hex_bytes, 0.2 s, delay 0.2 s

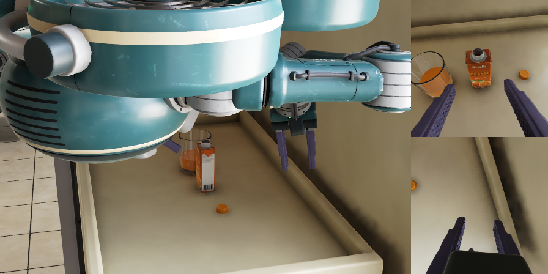R 181 474 1059, 17 94 29, 98 -13 -16, 40. L -75 503 1243, 76 63 18, 23 0 -97, 70. Camera 1631, 0 37 93, 100 0 0

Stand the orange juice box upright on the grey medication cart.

done
